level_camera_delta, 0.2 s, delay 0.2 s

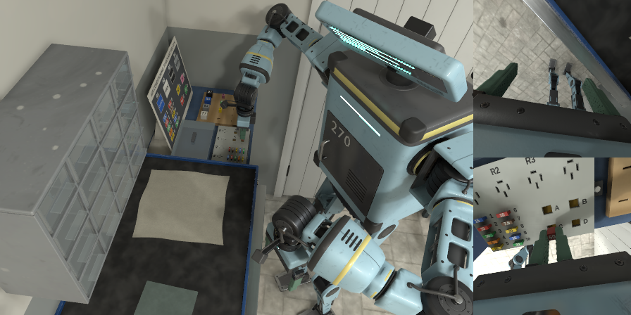R 75 1048 1109, 0 100 0, 11 0 99, 13. L 149 847 434, 0 100 0, -41 0 91, 110. Base. Camera 1098, 3 73 68, 100 -5 0

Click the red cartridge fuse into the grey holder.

R500505500500500500487 L500500500 B500500500
